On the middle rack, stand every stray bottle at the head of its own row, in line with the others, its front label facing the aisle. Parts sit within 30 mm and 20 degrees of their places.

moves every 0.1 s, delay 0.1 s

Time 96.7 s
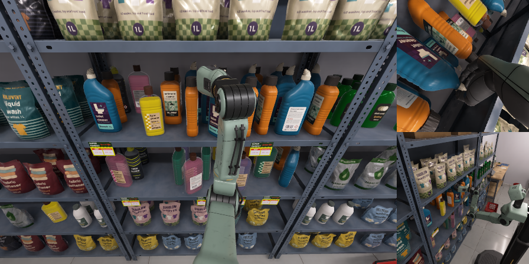C531 R523529395548496587413500548027t520536647i530584649m507579650r486550570e522612330 E500531

R501500503i501510500m501506500r500499507
R501499501i500501501m501500501r500499506
Ri500496501
Ri500494500m500498500
Rt500501501i500499500m500498500r500500501
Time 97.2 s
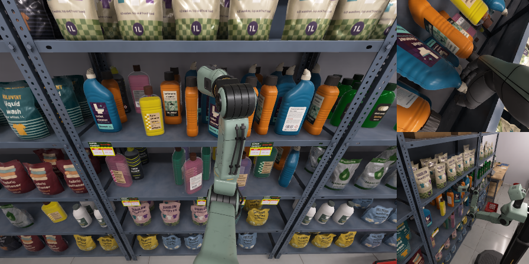C531 R523529395548496587413500549046t519525648i531592650m508588650r486548579e522612330 E500531

Rt500505501i500498500m500495500
Rt500508500i500495500m500492500
Rt500511500i500491500m500490500
Rt500511500i500489500m500489500
Rt500501499i500498499m500499499
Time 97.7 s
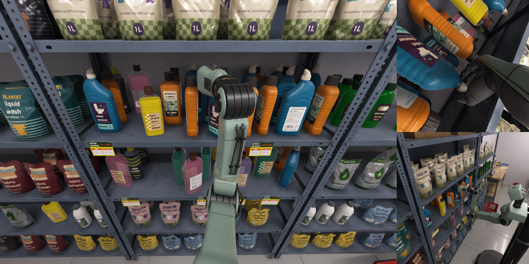C531 R523529395548496587412500548029t519534649i531586650m508579651r486548580e522612330 E500531

Rt501508497i499496498m500497497r500500498
Rt502519493i499492497m499492495r500500496
Rt502524491i499487497m499488494
Rt502521492m499488495r500500496
Rt502521493i499486497m500486495r500500497
